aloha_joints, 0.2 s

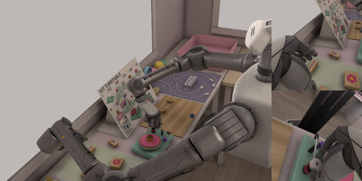R joints 74 29 -81 73 117 -90 -117, 591 -86 74, 0 1 -100, -99 16 0, 15, tips 16 29 123, 17 73 124, 7 47 80, -11 43 71. L joints 39 49 -18 78 98 -78 -17, 676 314 166, -29 -42 -86, -74 67 -7, 104, tips 9 10 133, 25 -112 135, 7 -113 135, -11 -113 131. Torso joints 738. Base. Camera -202 1037 1114, 53 -67 -51, -80 -60 -5
[0.689, 0.848, -0.315, 1.354, 1.709, -1.369, -0.304, 1.00, 0.009, 0.010, 0.133, 0.025, -0.112, 0.135, 0.007, -0.113, 0.135, -0.011, -0.113, 0.131, 1.298, 0.510, -1.419, 1.272, 2.034, -1.579, -2.034, 0.14, 0.016, 0.029, 0.123, 0.017, 0.073, 0.124, 0.007, 0.047, 0.080, -0.011, 0.043, 0.071, 0.738, 0.000, 0.000, 0.000]

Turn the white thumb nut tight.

[0.689, 0.848, -0.315, 1.355, 1.709, -1.369, -0.303, 1.00, 0.009, 0.010, 0.133, 0.025, -0.112, 0.135, 0.007, -0.113, 0.135, -0.011, -0.113, 0.131, 1.346, 0.423, -1.495, 1.252, 1.939, -1.732, -2.342, 0.11, 0.017, 0.033, 0.123, 0.018, 0.070, 0.124, 0.007, 0.047, 0.079, -0.011, 0.044, 0.070, 0.737, 0.000, 0.000, 0.000]
